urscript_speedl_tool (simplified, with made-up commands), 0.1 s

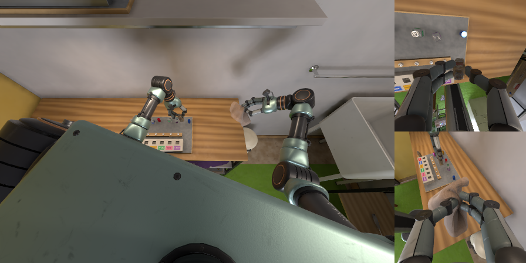R 244 576 410, -73 62 29, 37 0 93, 0, tips 0 -12 144, 12 6 146, -12 6 147. L -102 689 432, 24 97 -10, 97 -24 -1, 15, tips 0 15 145, 12 -16 146, -12 -18 146. Base. Head 22 64. Camera 865, 0 90 43, 100 0 0

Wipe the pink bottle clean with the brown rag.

right: speedl(in_tool([0.000, 0.000, 0.000, 0.00, 0.00, 0.00]), a=5)
right: rq_move(254)
right: set_thumb([0.000, 0.000, 0.000])
right: set_index([0.000, 0.000, 0.000])
right: set_middle([0.000, 0.000, 0.000])
left: speedl(in_tool([0.008, 0.228, 0.004, -0.33, -0.17, -0.69]), a=5)
left: rq_move(255)
left: set_thumb([0.000, 0.000, 0.000])
left: set_index([0.000, 0.000, 0.000])
left: set_middle([0.000, 0.000, 0.000])
set_base([0.000, 0.000, 0.00])
set_head([0.00, 0.00])
